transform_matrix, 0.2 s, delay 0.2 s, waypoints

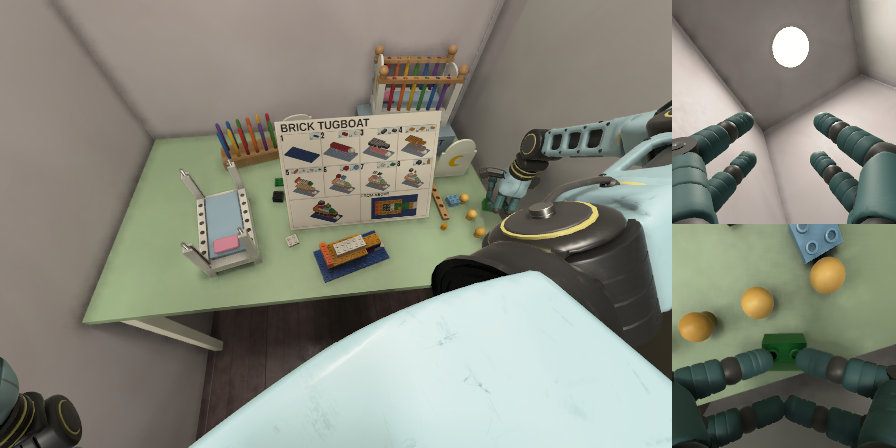R 222 -678 53, 0 0 -100, 66 -75 0, 14, tips 19 -15 109, 19 15 109, -19 7 105, -19 -7 105. L 294 213 490, 14 -27 95, -2 -96 -27, 46, tips 19 31 131, 19 -31 131, -19 -31 131, -19 31 131. Base. Head -34 57. Camera 108 -41 659, 44 -30 -84, -57 -82 0
right matrix: 0.749 0.663 -0.001 0.222 0.663 -0.749 -0.001 -0.678 -0.002 0.000 -1.000 0.053; gripper: 0.014; thumb: 0.019 -0.015 0.109; index: 0.019 0.015 0.109; middle: -0.019 0.007 0.105; ring: -0.019 -0.007 0.105
left matrix: -0.990 -0.025 0.138 0.294 -0.014 -0.962 -0.272 0.213 0.139 -0.271 0.952 0.490; gripper: 0.046; thumb: 0.019 0.031 0.131; index: 0.019 -0.031 0.131; middle: -0.019 -0.031 0.131; ring: -0.019 0.031 0.131
base: 0.000 0.000 0.000
head: -0.602 1.000

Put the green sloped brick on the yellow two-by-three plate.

right matrix: 0.642 0.767 0.000 0.247 0.767 -0.642 -0.003 -0.590 -0.002 0.001 -1.000 0.086; gripper: 0.000; thumb: 0.019 -0.009 0.105; index: 0.019 0.006 0.103; middle: -0.019 0.008 0.105; ring: -0.019 -0.008 0.105
left matrix: -0.990 -0.025 0.138 0.293 -0.014 -0.962 -0.271 0.214 0.139 -0.270 0.953 0.490; thumb: 0.019 0.032 0.130; index: 0.019 -0.032 0.131; middle: -0.019 -0.032 0.131; ring: -0.019 0.031 0.132
